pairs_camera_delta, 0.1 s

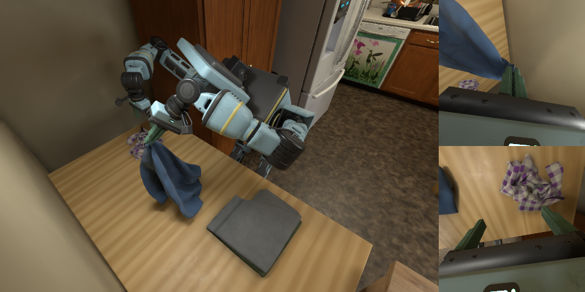R -364 -127 1060, 2 72 69, -75 -44 49, 110. L -218 -18 680, -67 66 34, -65 -32 -69, 3. Base. Camera 1644, -2 -72 -69

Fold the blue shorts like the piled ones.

R: position x=+0 y=+0 z=+0 | L: position x=+2 y=-29 z=-24 rotation rx=+2.9 ry=-6.7 rz=+2.9 grip=-3
